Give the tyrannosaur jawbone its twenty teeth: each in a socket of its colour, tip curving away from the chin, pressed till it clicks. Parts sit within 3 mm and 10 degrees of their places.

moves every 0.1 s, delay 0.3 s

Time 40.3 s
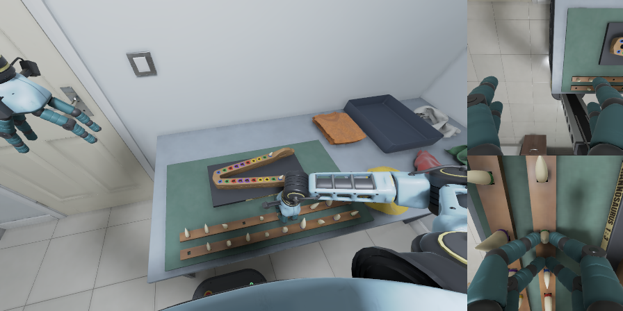C552 R547665309507600501482500598007t518488632i519512632m481507632r481493632e608576285 L405569317499600500598501520112t519566631i519434631m481434631r481566631e379538249 E488552

R501488499t500510496r500517491
R500475499500501500500m500483491
R499460502500505500500
R499450505500511500500
R499454511500521500500
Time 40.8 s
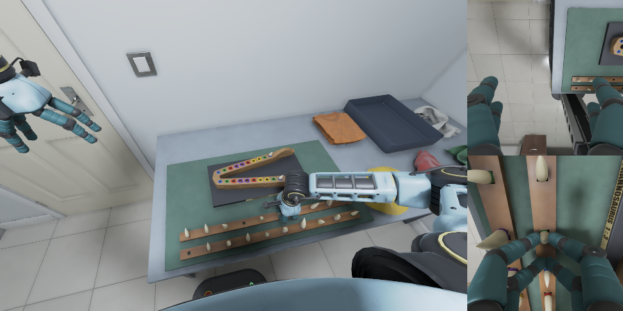C552 R548664309507600501482500598005t518489630i519510631m481505631r481495631e609575284 L405569317499600500598501520112t519566631i519434631m481434631r481566631e379538249 E488552

R498464517500532500500
R495479523499545500500
R493490528499554500500
R491497532500559500500
R489499534500561500500e482509517
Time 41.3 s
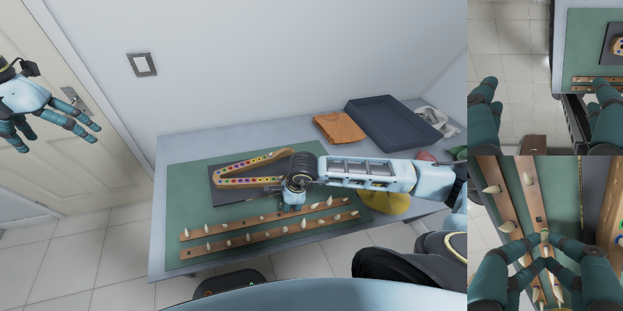C552 R547646313507600500504499600005t518489630i519510631m481505631r481495631e611569284 L405569317499600500598501520112t519566631i519434631m481434631r481566631e379538249 E488552

R488500535501562500500e481508517
R487500536501563500500
R486500537501563499500
R485500539501563500500
R485499541501562500500
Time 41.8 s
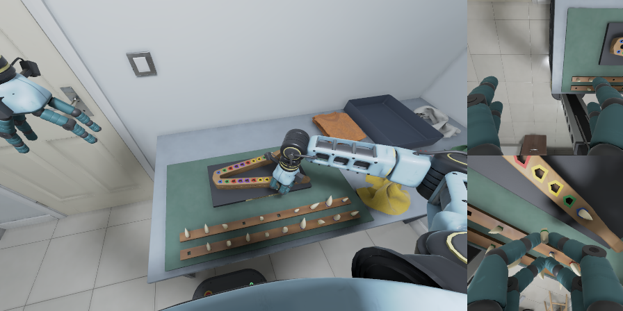C552 R543644326504600494579501561005t518489630i519510631m481505631r481495631e605572290 L405569317499600500598501520112t519566631i519434631m481434631r481566631e379538249 E488552

R486499543501562500500
R486500544501562499500
R487500545501562499500
R488500545501560499500
R490500543501556500500
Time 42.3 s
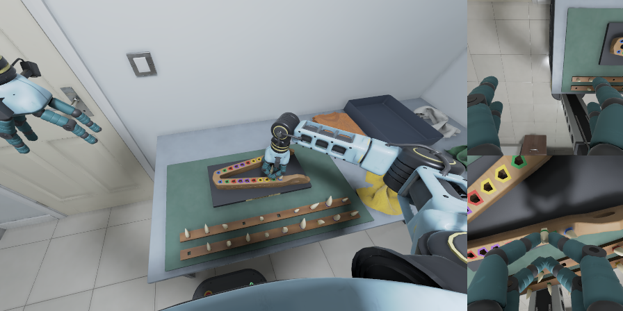C552 R537644344498600492596500471005t518489630i519510631m481505631r481495631e595577297 L405569317499600500598501520112t519566631i519434631m481434631r481566631e379538249 E488552

R493501536502546500500
R495503527502535500500
R498506517502522499500
R499508508501511500500
R500507503501504500500
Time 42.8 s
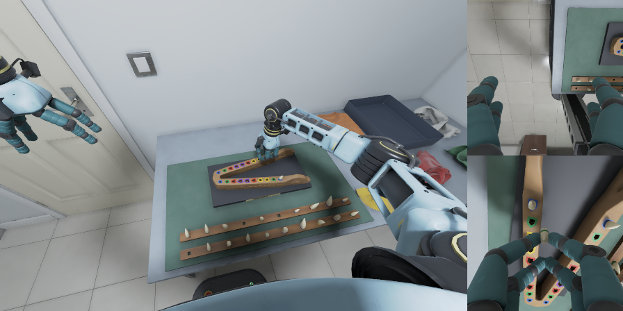C552 R532644362493600495546499411005t518489630i519510631m481505631r481495631e581579304 L405569317499600500598501520112t519566631i519434631m481434631r481566631e379538248 E488552

hold
R501501499
hold
hold
R500500500500506500500
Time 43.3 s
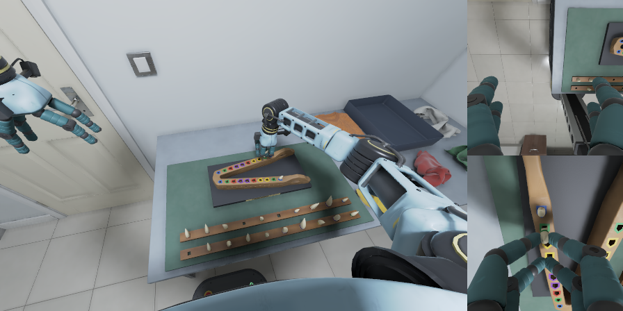C552 R531647368493600498521500402005t518489630i519510631m481505631r481495631e577580305 L405569317499600500598501520112t519566631i519434631m481434631r481566631e379538248 E488552

R500500501500511500500
R500501501500511500500
R500502499
R500505499
R500508498
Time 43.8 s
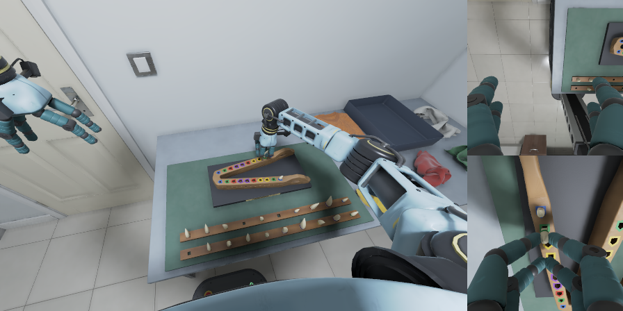C552 R530647368493600499515500401005t518489630i519510631m481505631r481495631e576580305 L405569317499600500598501520112t519566631i519434631m481434631r481566631e379538248 E488552

hold
R501503499
hold
R501500499
hold
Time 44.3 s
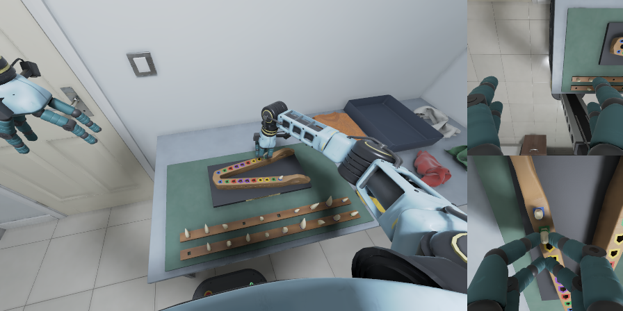C552 R530650368493600499510500400005t518489630i519510631m481505631r481495631e576581305 L405569317499600500598501520112t519566631i519434631m481434631r481566631e379538248 E488552

Rt500512495i500481491m500479489r500521489
R500503499t500519490i500472483m500470480r500530480
R500506499t500521488i500469480m500467477r500533477
R500510499m500467476
R501512499i500468479
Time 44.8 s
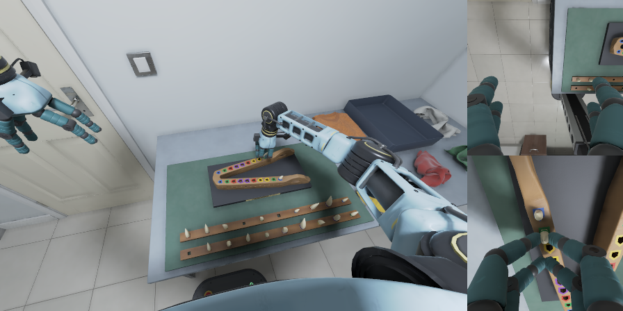C552 R530650368493600499510500400005t518489630i519510631m481505631r481495631e576581305 L405569317499600500598501520112t519566631i519434631m481434631r481566631e379538248 E488552

R501514498r500532476
R501517499
hold
R501514499
R501506499
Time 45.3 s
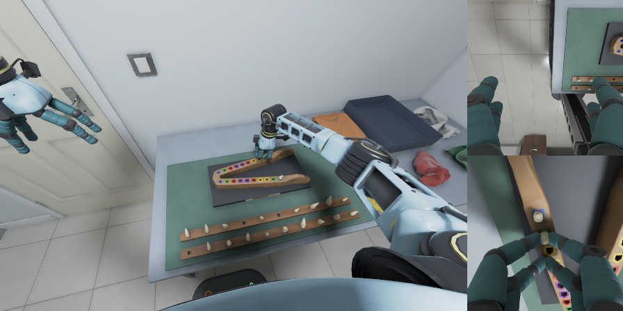C551 R531652370493600500510500400004t518490629i519509630m481505631r481495631e574582306 L405569317500600500598500520112t519566631i519434631m481434631r481566631e379538250 E488552

R501498499
R501497499
R500497499
hold
hold
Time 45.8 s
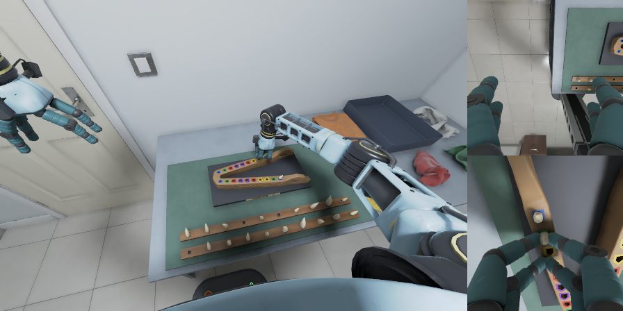C552 R531652369494600500510500400004t518490629i519509629m481505631r481495631e574582306 L405570317500600500598500520112t519566631i519434631m481434631r481566631e379538250 E488552

hold
hold
R500498499
R500497499
hold
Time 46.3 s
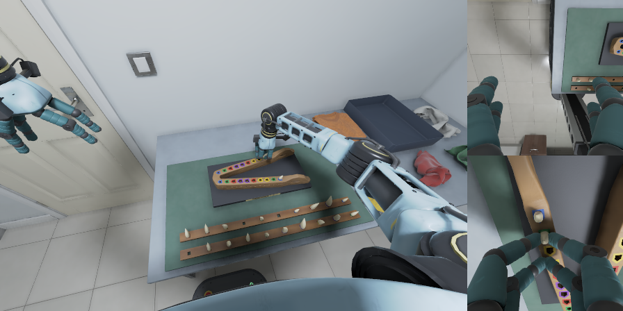C552 R530652368493600499510500400004t518490629i519510630m481505631r481495631e575582305 L405569317499600500598501520112t519566631i519434631m481434631r481566631e378538248 E488552

hold
R500499498
hold
hold
R500499499
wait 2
Rm500468476r500531476
hold
Rt500515493i500476487m500478485r500522485
Rt500504498i500493497m500495496r500505496
R500498499t500499500i500501500m500505500r500495500
Rt500497500i500503500m500507501r500493501
hold
Rm500503500r500497500
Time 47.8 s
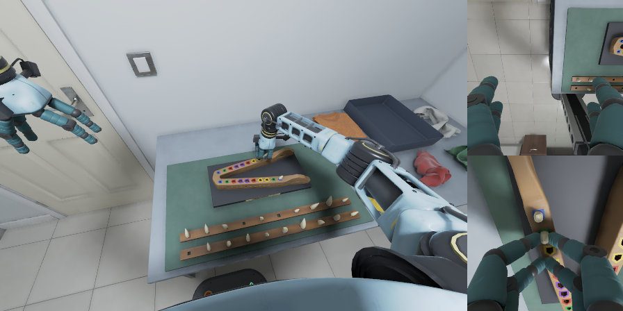C552 R530652368493600499510500400006t519489630i519511630m481506631r481494630e575582305 L405569317499600500598501520112t519566631i519434631m481434631r481566631e378538248 E488552

R501496498500499500500t500496500i500504500m500508500r500491500
R501486495500495500500t500497501m500508500
R500475490500489500500
R499467481500479500500t500499501i500502501m500503500
R499467472500468500500t500499501r500499500
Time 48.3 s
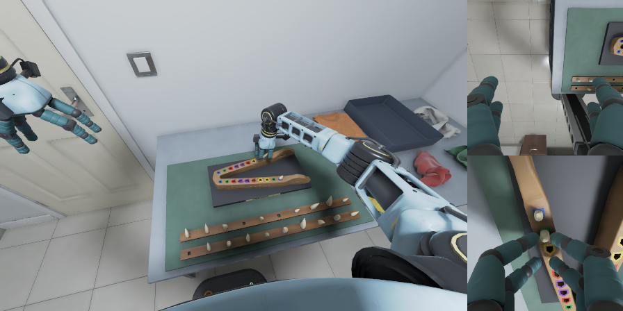C552 R530651368493600499511500401014t519485630i519515630m481515631r481485631e575582305 L405569317500600500598500520112t519566631i519434631m481434631r481566631e379538248 E488552

R500477462500456500500
R501489455499446500500r500501500
R501497451499440500500m500499500
R502500450499438500500
R503500451499437500500r500501500
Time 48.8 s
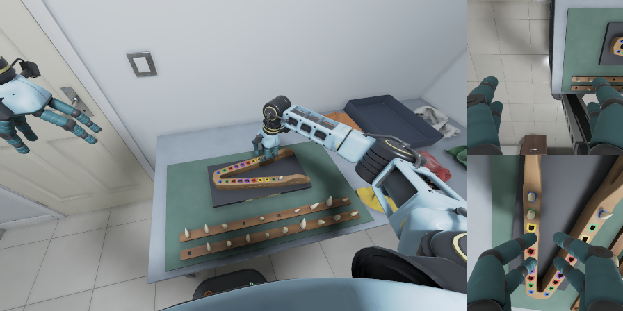C552 R530639358494600497551501414019t519482631i519517631m481519631r481481631e584578303 L405569317500600500598500520112t519566631i519434631m481434631r481566631e379538248 E488552

R504500453499437500500
R504500455499437500500
R504500456499437500500
R503500458499437499500
R503500460499437499500
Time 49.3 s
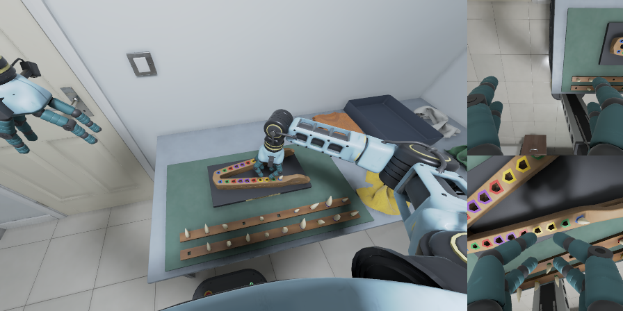C552 R531639339499600494598500480019t519482631i519517631m481518631r481482631e594576298 L405569317500600500598500520112t519566631i519434631m481434631r481566631e379538249 E488552

R502500462499437500500
R501500463498437500500
R500502464499438500500
R498507466499440500500
R497520471499447500500
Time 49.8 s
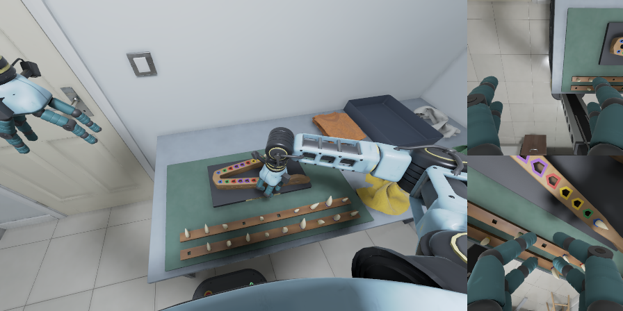C552 R532639320505600496566499575019t519482631i519517631m481518631r481482631e600574295 L405569317500600500598500520112t519566631i519434631m481434631r481566631e379538249 E488552

R497531476499457500500
R497533483500469500500
R499527488500480500500
R499515494500490500500
R500507497
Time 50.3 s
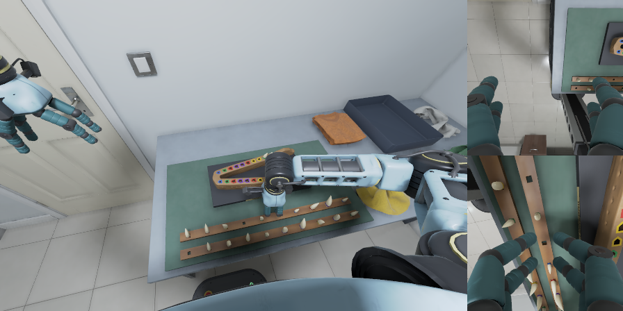C552 R531646308507600500492500600019t519482631i519517631m481518631r481482631e601575294 L405569317500600500598501520112t519566631i519434631m481434631r481566631e379538249 E488552

R500502498500499500500
R501500499
hold
R501502499
R501515498500501500500
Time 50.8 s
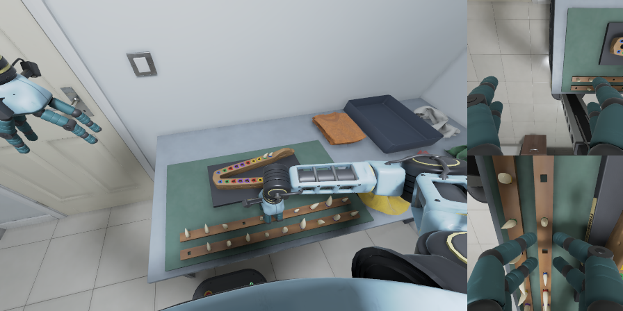C552 R530652306507600501479500598019t519482631i519517631m481518631r481482631e600577293 L405569317499600500598501520112t519566631i519434631m481434631r481566631e379538249 E488552

R501527498500502500500t500501499i500498499m500498499r500501499
R500531498t500505499i500493498m500493498r500507498
R500528498t500501500i500498500m500498500r500501500
R500520499t500504499i500494498m500494498r500506498
R501513499t500504501i500497501m500497501r500502501
Ri500497501
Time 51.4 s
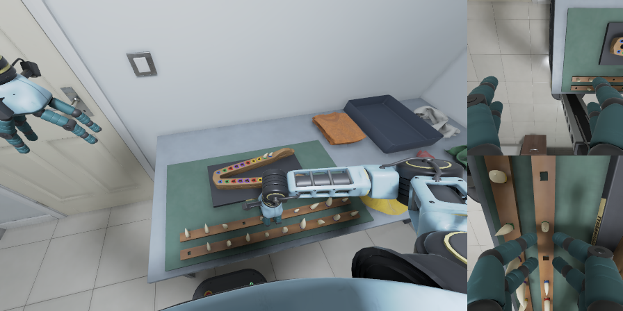C552 R531658306507600501480500598018t519483631i519517631m481517631r481483631e598580293 L405569317499600500598501520112t519566631i519434631m481434631r481566631e379538249 E488552

Rt500504500i500497501m500498501r500502501
Rt500498500i500502500m500496500r500503501
Rm500495500r500504500
Rm500495500r500504500
R500500499m500495500r500505500
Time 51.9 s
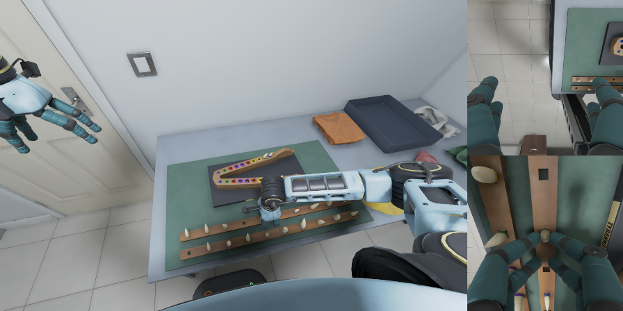C552 R531665305507600501481500598007t519488631i519512631m481511631r481488631e597582292 L405569317499600500598501520112t519566631i519434631m481434631r481566631e379538249 E488552

Rr500504500
Rt500504499i500496499m500496499r500503499
Rt500508497i500489496m500490495r500509495
Rt500505500i500496500m500498499r500503499
Rt500502499i500497499m500495498r500505498
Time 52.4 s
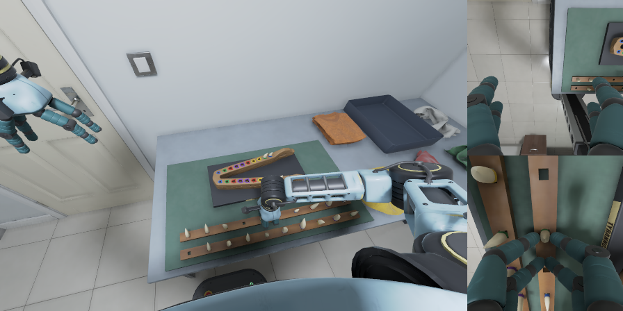C552 R531665305507600501481500598012t519486631i519514631m481506631r481492631e597582292 L405569317499600500598501520112t519566631i519434631m481434631r481566631e379538249 E488552

Rt500505497i500491496m500489495r500511495
Rt500509496i500484493m500483492r500517492
R500497499t500509496i500485493m500483491
R501487500500501500500
R501474501500504500500
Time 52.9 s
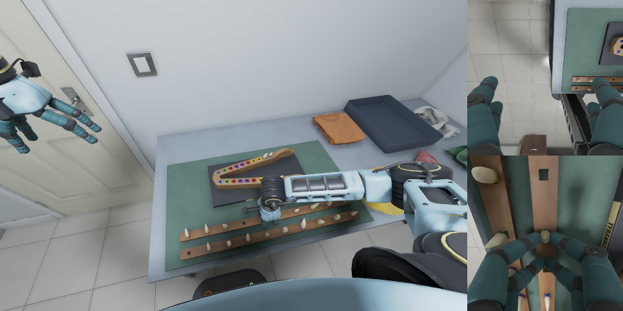C552 R531665305507600501480500598007t519489631i519512631m481505631r481493631e597582292 L405569317499600500598501520112t519566631i519434631m481434631r481566631e379538249 E488552

R503459503500512500500
R504451505500522500500
R506454508500535500500
R507465511500546500500
R507480514500555500500
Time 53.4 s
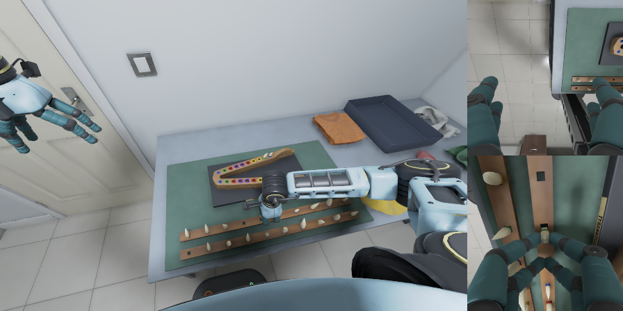C552 R531657306507600501486500599005t519489630i519511630m481505631r481494631e599579293 L405569317500600500598501520112t519566631i519434631m481434631r481566631e379538249 E488552

R507492515500560500500
R506498517500562500500
R505500518500563499500e500500500
R503500519500563499500
R502500521500563500500
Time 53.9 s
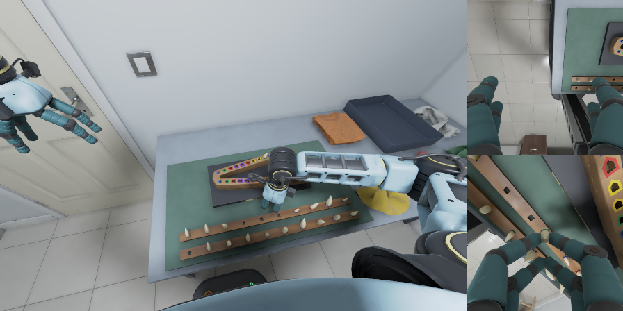C552 R533644311505600496551500586005t519489630i519511630m481505631r481494631e603575291 L405569317500600500598500520112t519566631i519434631m481434631r481566631e379538249 E488552

R501500523501563500500
R501500524501563500500
R502500526501563500500
R502499527500563500500
R503499529500562500500
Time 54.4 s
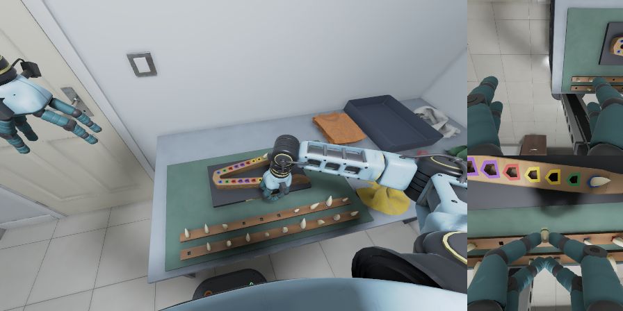C552 R534644320500600493600500508005t519489630i519511630m481505631r481494631e602576291 L405570317499600500598501520112t519566631i519434631m481434631r481566631e379538249 E488552

R503500529500560500500
R504501527501554499500
R504503523501545499500
R504507516501533500500
R503509510501521500500
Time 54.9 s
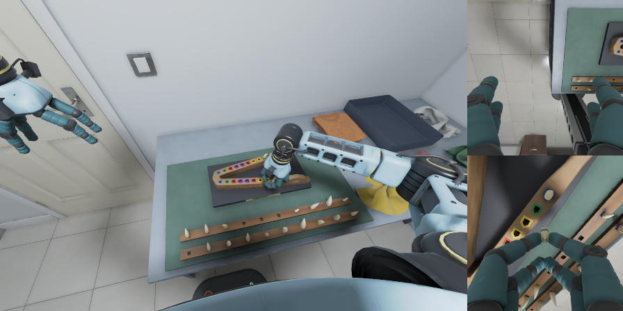C552 R535644332494600495565500424005t519489630i519511630m481505631r481494631e601578292 L405570317499600500598501520112t519566631i519434631m481434631r481566631e379538249 E488552

R502507505501511500500
hold
hold
hold
R500501499499502500500
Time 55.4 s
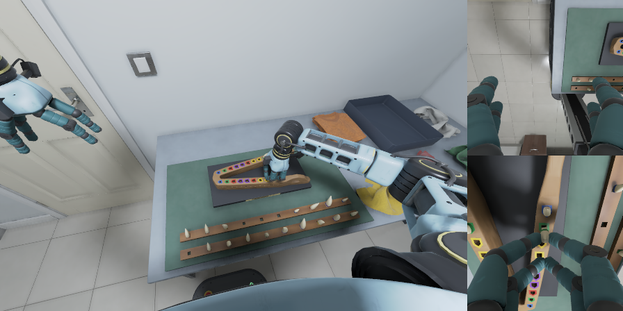C552 R536647339493600498523500403005t519489630i519511630m481505631r481494631e599581292 L405570317499600500598501520112t519566631i519434631m481434631r481566631e379538249 E488552

R499502499499505500500
R499506499
R500508499
hold
hold
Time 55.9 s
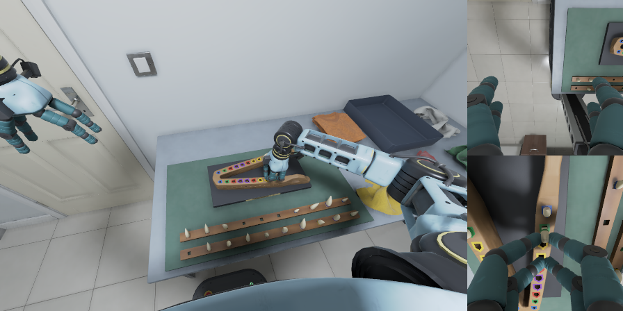C552 R536647340493600498519499402005t519489630i519511630m481505631r481494631e598581292 L405570317499600500598501520112t519566631i519434631m481434631r481566631e379538249 E488552

R500501499
hold
hold
R500503499t500511496i500482491m500480489r500520489
R500507499t500517491i500472483m500471480r500529481
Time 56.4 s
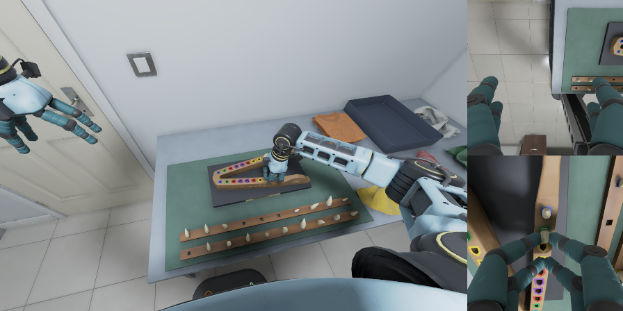C552 R536650340493600498517499401005t519489630i519511630m481505631r481494631e598582292 L405570317499600500598501520112t519566631i519434631m481434631r481566631e379538249 E488552

R501511499t500519490i500469480m500468477r500532478
R501512499t500520490
R501513498t500519490r500532477
R501516498
R501515498499500500500t500520489
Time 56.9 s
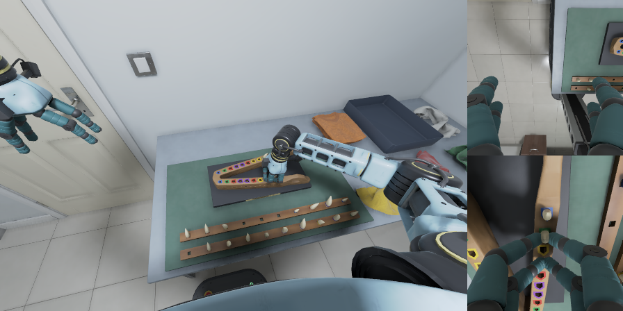C552 R536652340493600498517499401004t518490630i519510630m481504631r481494631e597583292 L405570317499600500598501520112t519566631i519434631m481434631r481566631e379538249 E488552

R501513499
R501505499
R501498499
R501496498
R501496498
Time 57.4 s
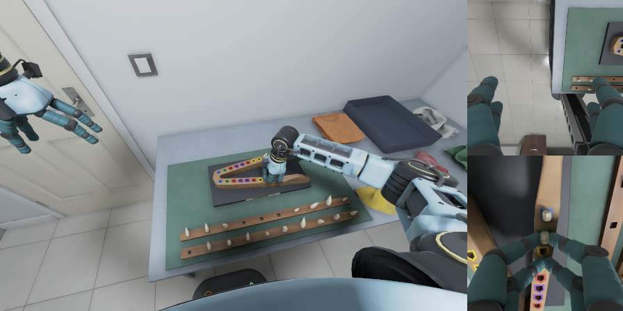C551 R536653342495600499517500401003t518490629i519510629m481504631r481495631e597583294 L405570317500600500598500520112t519566631i519434631m481434631r481566631e379539250 E488552

hold
hold
hold
hold
R500499499
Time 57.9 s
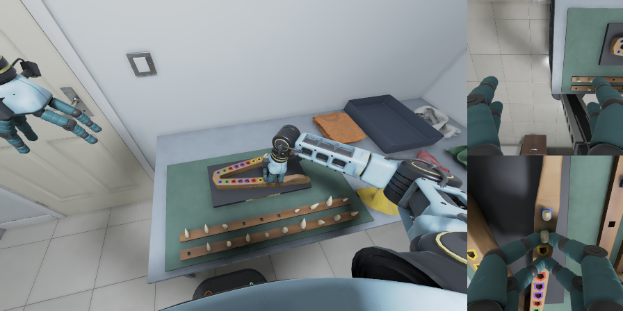C552 R536652340494600498517499401004t518490629i519510629m481504631r481495631e597583292 L405569317499600500598501520112t519566631i519434631m481434631r481566631e379538248 E488552

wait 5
Rm500469477r500531477
Rm500470477r500530477
Rt500520490i500472483m500472478r500528479
Rt500510496i500486493m500487491r500513492
Rt500499500i500501500m500504500r500496500
Rt500498500i500502500m500506501r500494501
Rt500498500i500502500m500506501r500494501
Rm500504500
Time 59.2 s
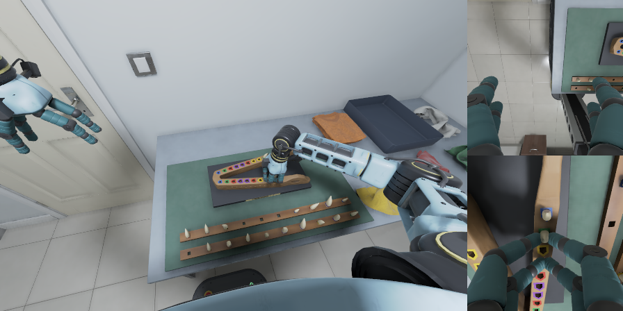C552 R536652340493600498517499401005t518489630i519510630m481505630r481494630e597583292 L405570317499600500598501520112t519566631i519434631m481434631r481566631e378538248 E488552

R500499499t500499500i500501500m500502500r500498500
R499493497500497500500t500494500i500505500m500510500r500491500
R497484495500493500500t500493501i500505501r500492500
R493482489500485500500t500497501m500507500
R488486483500475500500i500503501
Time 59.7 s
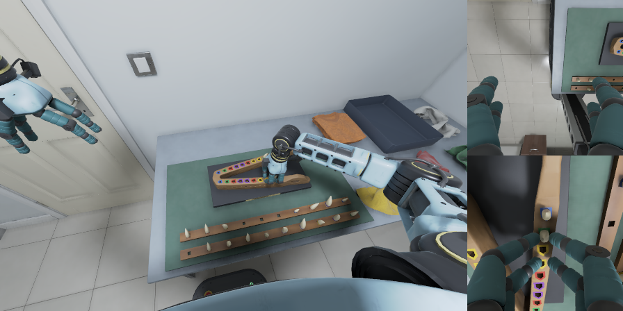C552 R536651340493600498517499401011t518486630i519513630m481511631r481488631e597583292 L405570317499600500598501520112t519566631i519434631m481434631r481566631e379538249 E488552

R482493476500462500500t500501500
R478497470500452500500
R476499467500444501500r500501500
R476499465499441501500m500499500
R476499465499439500500
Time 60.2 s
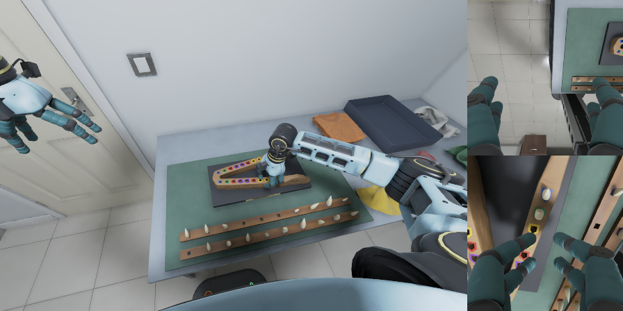C552 R531646334495600496550499413020t518482631i519518631m481519631r481480631e597581293 L405570317499600500598501520112t519566631i519434631m481434631r481566631e378538249 E488552

R476499467500439500500
R477500469500439500500
R477499471500439501500
R477500472499439501500
R477499473499439500500
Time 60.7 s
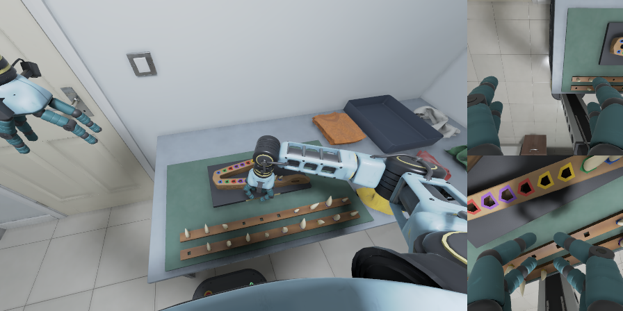C552 R521646319500600493599499485020t518482631i519518631m481519631r481481631e593582296 L405570317499600500598501520112t519566631i519434631m481434631r481566631e379538249 E488552

R476500475499439500500
R475499477499439500500
R474499478499440501500
R473499479499440501500
R474502481500445501500
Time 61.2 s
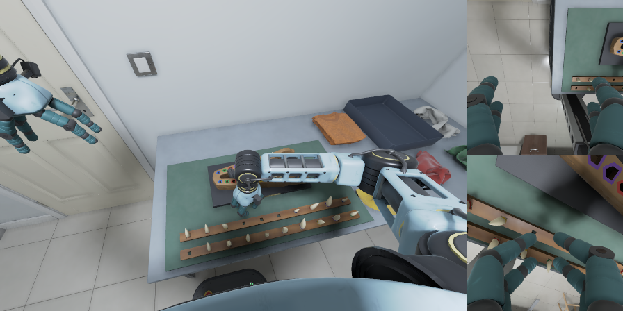C552 R510646308506600495571499570020t518482631i519518631m481519631r481481631e584583301 L405570317499600500598501520112t519566631i519434631m481434631r481566631e379538249 E488552

R477508484500452500500
R482513488500464500500
R488516491500475500500
R493514494500486501500
hold
